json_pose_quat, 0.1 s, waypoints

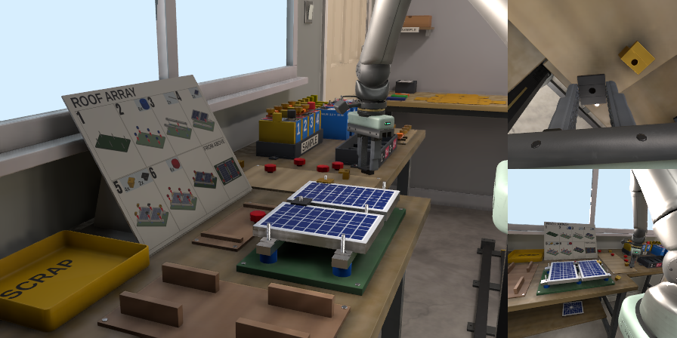R -157 -391 870, 0 0 -100, -57 -82 0, 30. Base. Camera 1119 -126 1197, -88 -39 -26, -40 91 -1
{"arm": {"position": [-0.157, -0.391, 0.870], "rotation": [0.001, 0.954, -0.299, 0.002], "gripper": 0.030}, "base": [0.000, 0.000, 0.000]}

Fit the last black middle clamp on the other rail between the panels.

{"arm": {"position": [-0.092, -0.379, 0.896], "rotation": [0.002, 0.968, -0.250, 0.001], "gripper": 0.020}, "base": [-0.001, 0.000, 0.000]}
